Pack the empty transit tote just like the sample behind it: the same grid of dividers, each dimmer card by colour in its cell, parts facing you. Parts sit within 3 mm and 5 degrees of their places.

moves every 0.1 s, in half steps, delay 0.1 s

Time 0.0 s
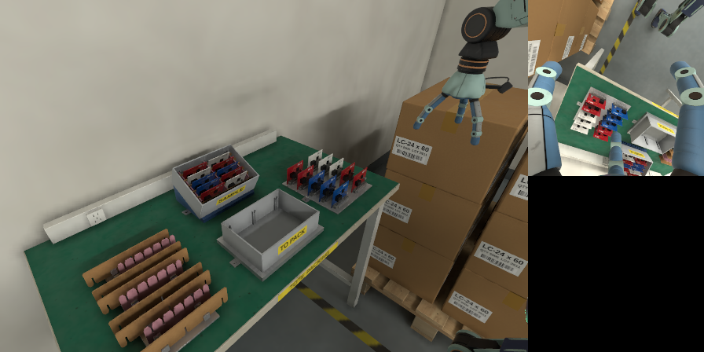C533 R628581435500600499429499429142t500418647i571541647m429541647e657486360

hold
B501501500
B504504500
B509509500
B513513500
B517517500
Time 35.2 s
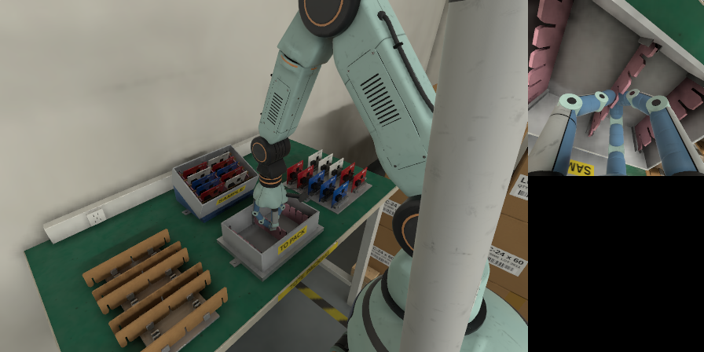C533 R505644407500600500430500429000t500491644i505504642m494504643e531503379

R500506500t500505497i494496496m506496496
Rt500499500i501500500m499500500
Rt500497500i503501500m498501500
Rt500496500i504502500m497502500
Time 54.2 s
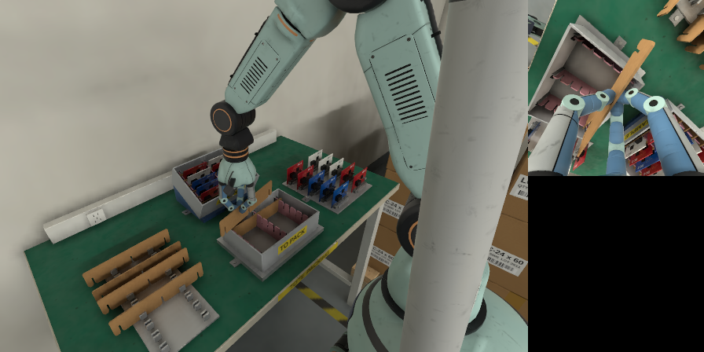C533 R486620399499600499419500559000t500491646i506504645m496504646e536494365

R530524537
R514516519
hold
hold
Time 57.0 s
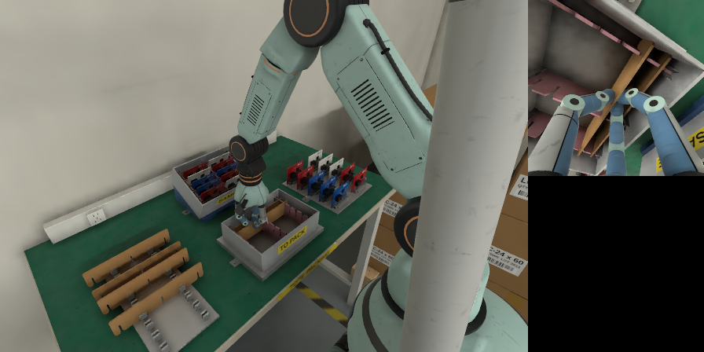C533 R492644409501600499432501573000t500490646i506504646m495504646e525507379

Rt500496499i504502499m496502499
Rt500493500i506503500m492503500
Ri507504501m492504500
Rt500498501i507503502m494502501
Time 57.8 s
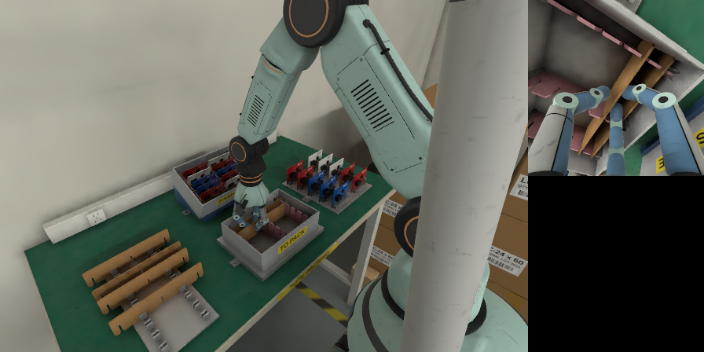C533 R492644409501600499432501573018t500483647i516508646m486509646e525507379

R498460499i500501501
R496436495i499500500
R487426486i498499500
R466446463
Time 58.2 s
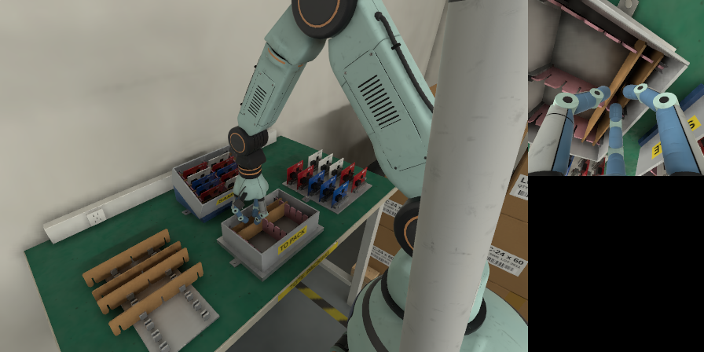C533 R492636408501600499432501573020t500483647i517510647m485508647e529502376

R444478441500500500500
R429494426
R426498422
R426500420
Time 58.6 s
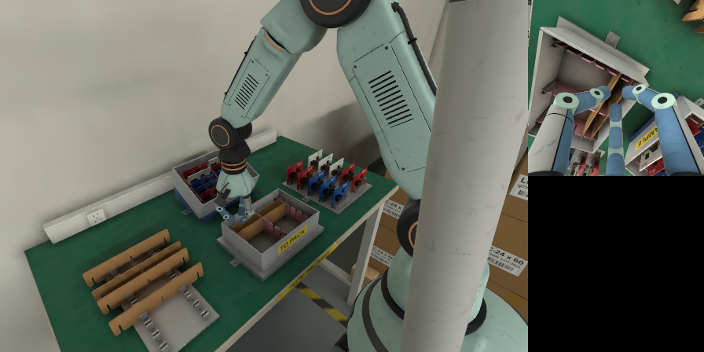C533 R481628397501600500432501573019t500483647i515509647m485508647e528499368

R427502421499498502500
R426502420
R425500421
R426500422
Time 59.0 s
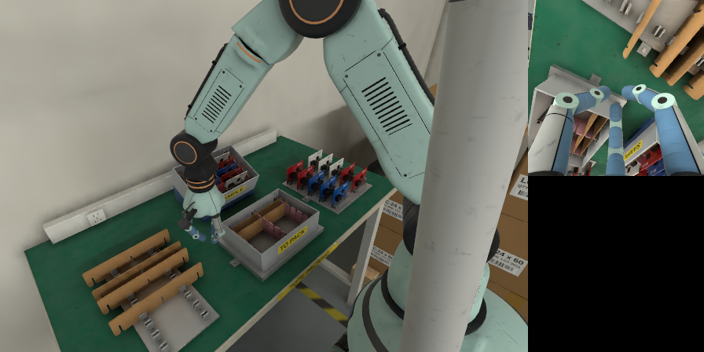C533 R464628379501600500431501573019t500483647i515509647m485508647e520502362

R426502422501500503500
R426502420
R428502423
R432504425
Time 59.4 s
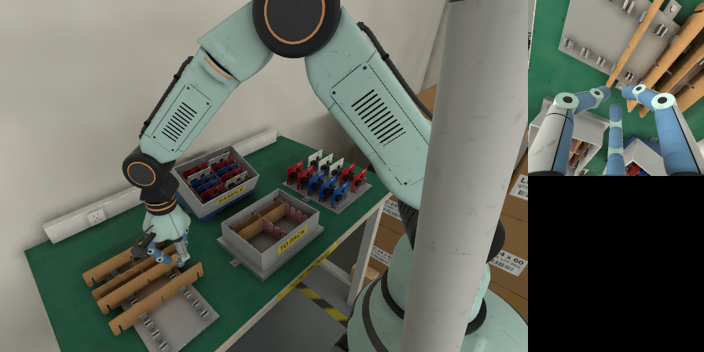C533 R448628362501600501431500573019t500483647i515509647m485508647e511507354

R439510434
R458524456
R479534479
R492524493
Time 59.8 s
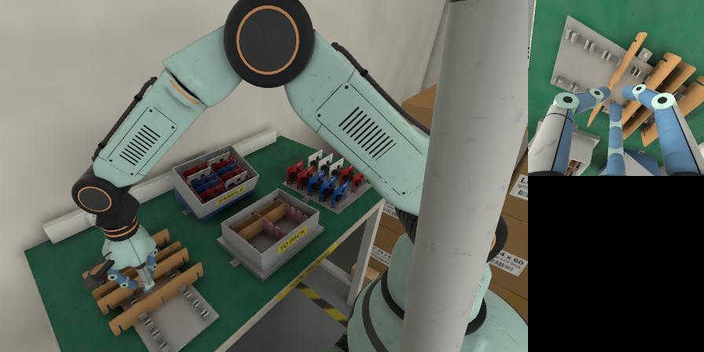C533 R435631348501600501431500572019t500483647i515509647m485508647e503514348

hold
hold
hold
R500516500500498500500
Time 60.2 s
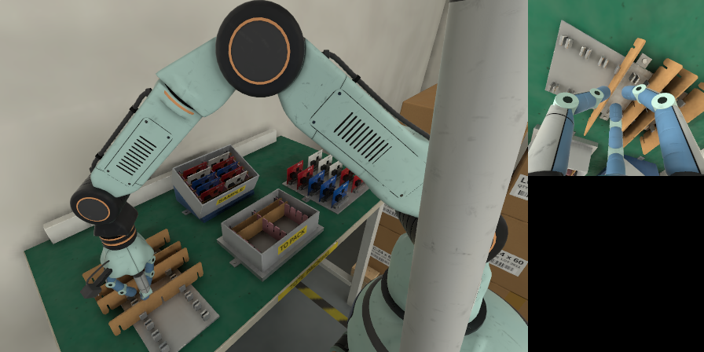C533 R434634347500600500431500572019t500483647i515509647m485508647e501516348

R500530500
R499534502
R499530502
R500528500
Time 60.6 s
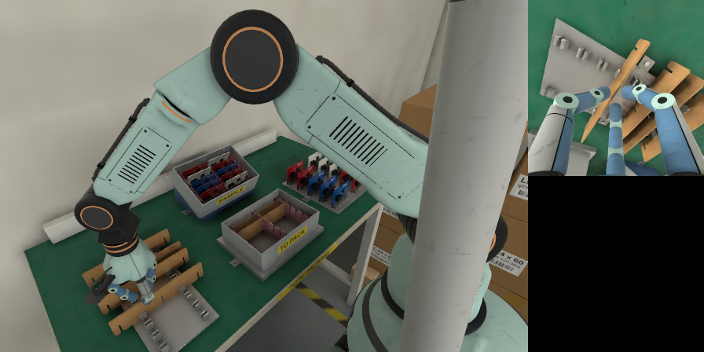C533 R434639347500600500430500572019t500483647i515509647m485508647e499518348

R500522500t500506500i495497500m505497500
R500514500
R500508500t500506500i495497500m506497500
Rt500506499i494497499m506497499
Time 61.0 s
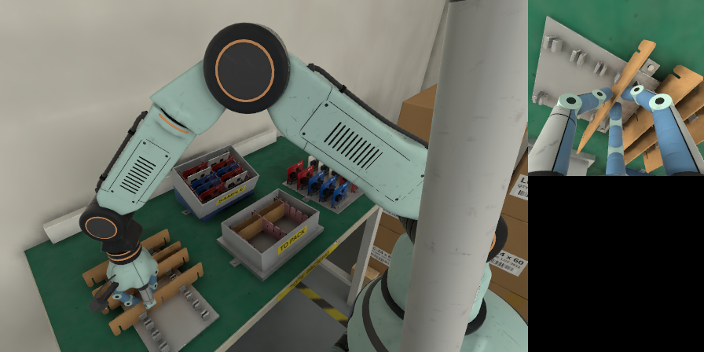C533 R434644347500600500431500572011t500487647i512507647m488507647e497521348

R500500500t500501499i494497499m506497499
Ri499499499m506496499
Rt500506497i494496496m506496496
Rt500517491i483489488m516490488
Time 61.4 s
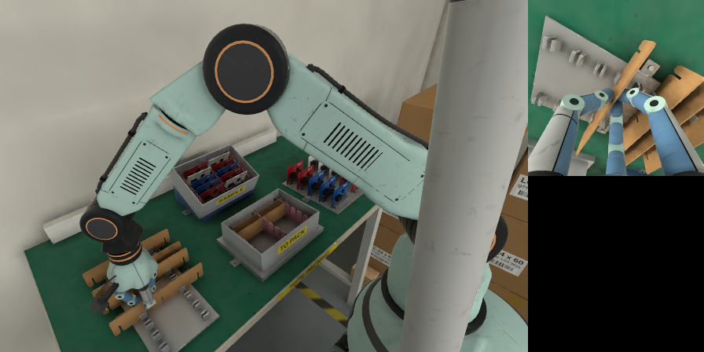C533 R434644347500600500431500572004t500488647i508505647m493505648e496521348

Rt500525485i473484478m525484478
Rt500526483i470482474m529482473
Ri472482474
R500498500i472482474
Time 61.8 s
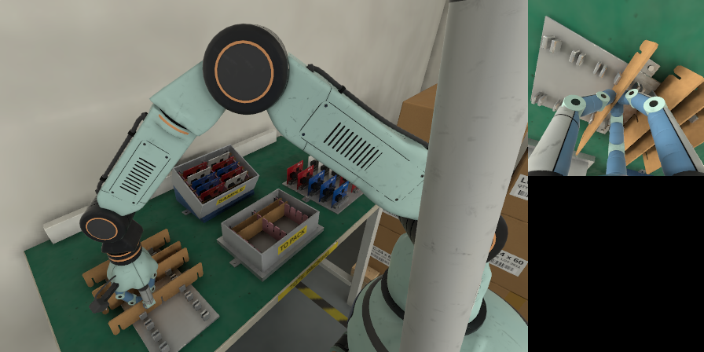C533 R434644347500600500431500572000t500492646i505505645m495505646e496521348

R500484500
R500464500
R500438500
R502420501
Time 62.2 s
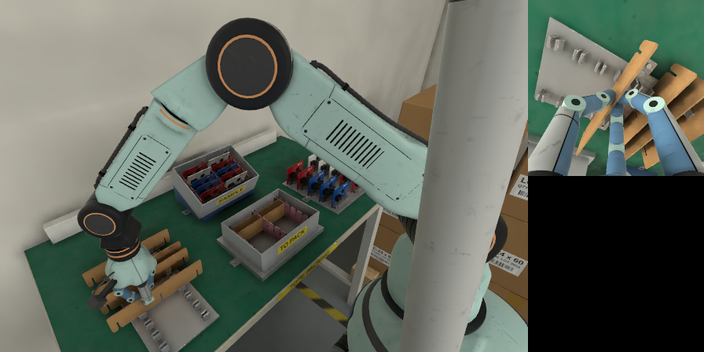C533 R434640347500600500430500572000t500492646i505505645m495505646e498519348

R511412509
R523418520500498500500
R545440539500496500500
R563470556498494499500
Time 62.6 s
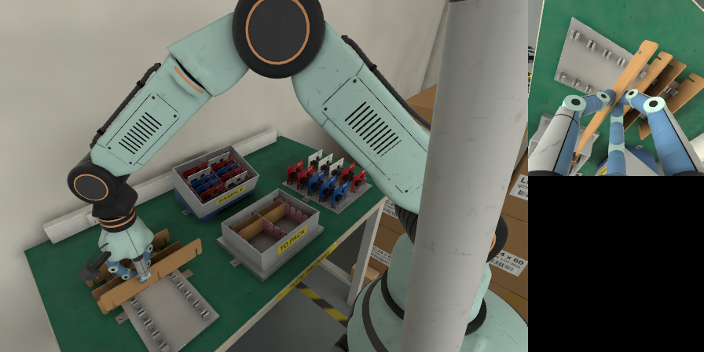C533 R436622349499600500430499571000t500492646i505505645m495505646e507509349

R571490565498492499500
R574496569501492498500
R575500567501494498500
R575500567501494498500
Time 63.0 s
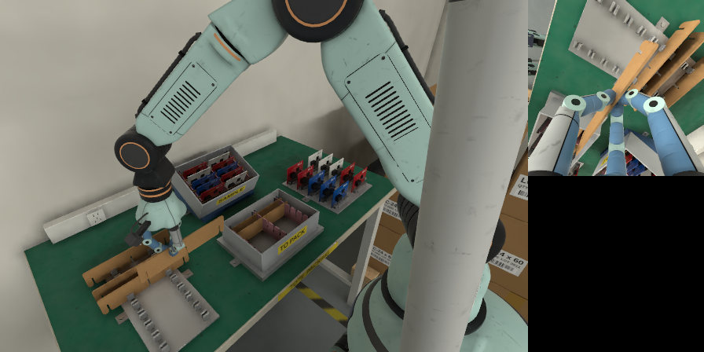C533 R451618363499600500426499568000t500492646i505505645m495505646e519501354

R577500568501494498500
R577500568501492498500
R575500567501492498500
R575500567501494498500
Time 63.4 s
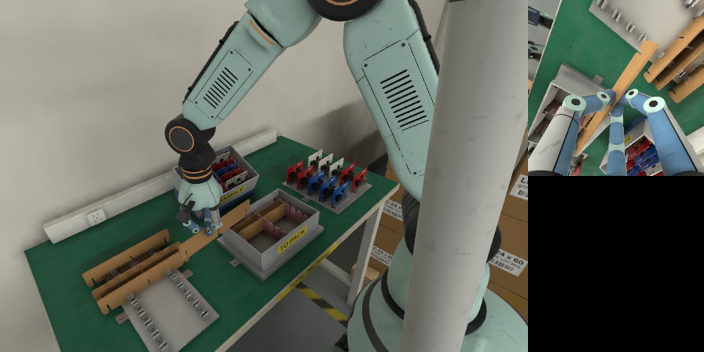C533 R468618377499600500423500564000t500492646i505505645m495505646e529496359

R575500567501494498500
R573502566500494500500
R573514566500494500500
R567524560501494498500
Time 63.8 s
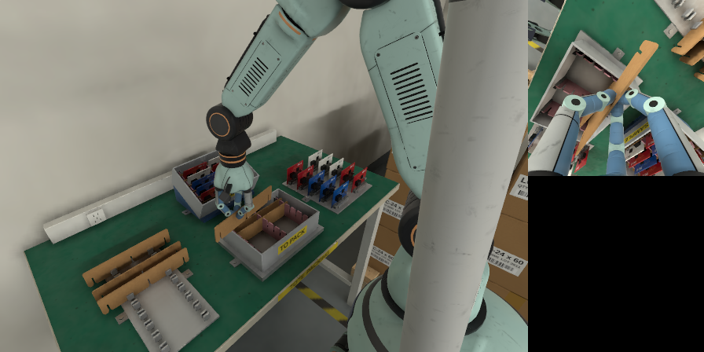C533 R485619392499600499420500560000t500492646i505505645m495505646e537493362

R552526547501494498500
R535524531
R519514515
R504504505
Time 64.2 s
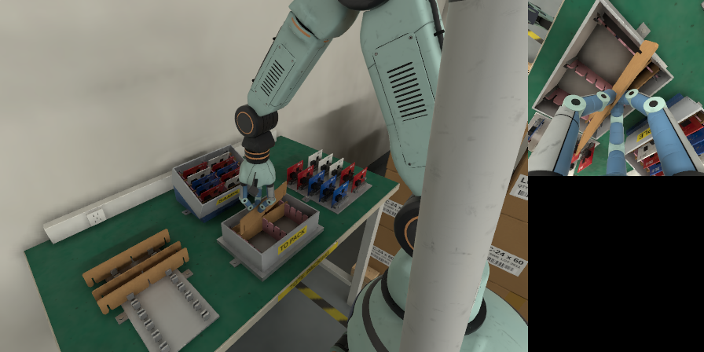C533 R497624403499600499418500557000t500492646i505505645m495505646e539494367

hold
R498500499501500498500
hold
R500500500
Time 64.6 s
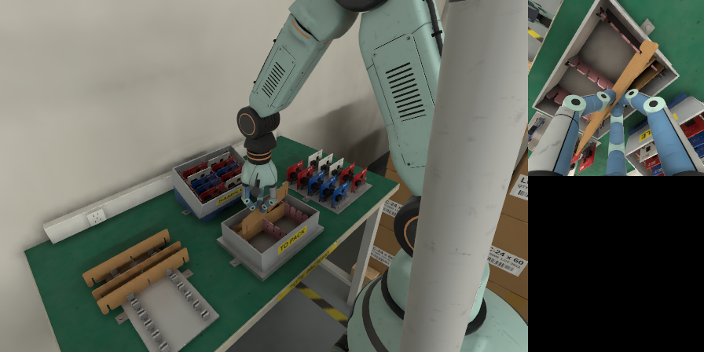C533 R497624403500600499418500557000t500492646i505505645m495505646e539494367

hold
R502504501500498496500
R503508499501498494500
R500510500
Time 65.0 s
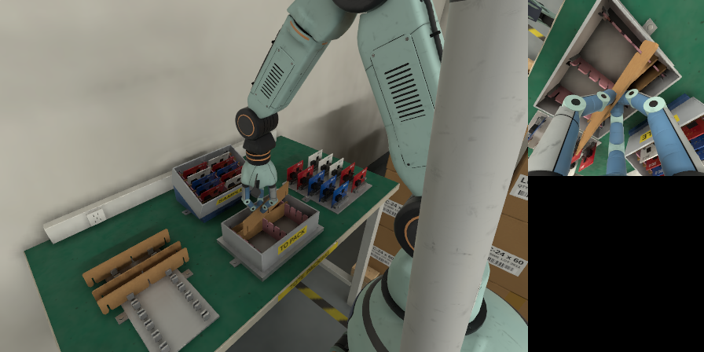C533 R498625403502600500417502556000t500492646i505505645m495505646e538494368

R500508500
R500512500
R500516500500502500500
R497514501500512500500
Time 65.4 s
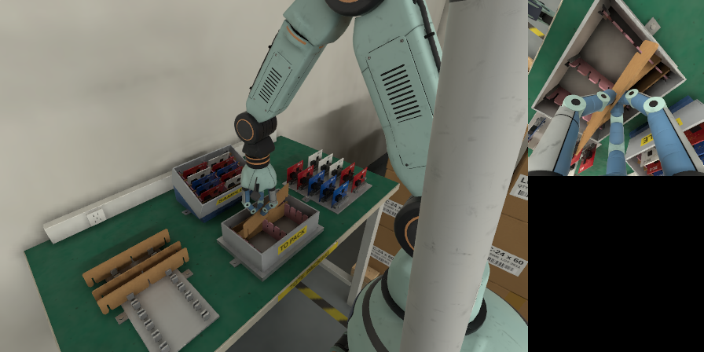C533 R498627403502600500417502556000t500492646i505505645m495505646e537495369

R495510504500522500500
R494510506500526500500
R494510506500524500500
R496510503500514500500
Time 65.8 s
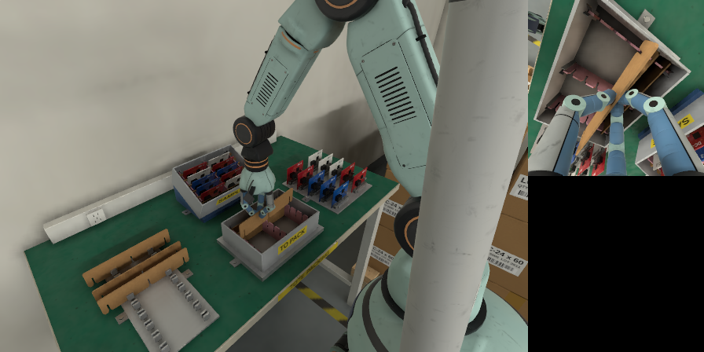C533 R497630404503600499427502568000t500492646i505505645m495505646e534497371

R500512500
R500516500
R500520500
R500524500
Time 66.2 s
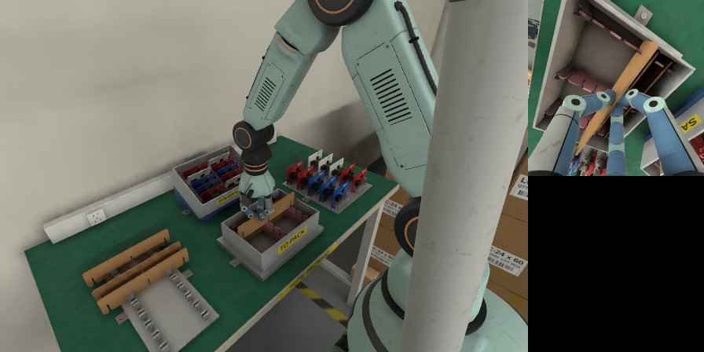C533 R496633404503600499430502571000t500492646i505505645m495505646e533499372

R500526500
R500528500
R500528500
R501528498
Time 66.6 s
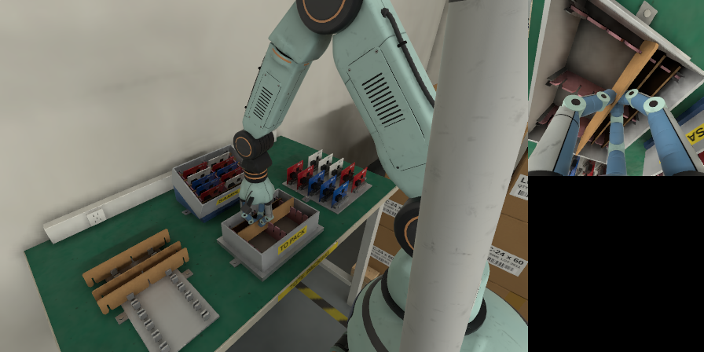C533 R496639404503600499430502571000t500492646i505505645m495505646e530502375

R501526498
R500518500
R499510502t500519488i478486482m522486482
R500502500t500507497i492495495m508495495
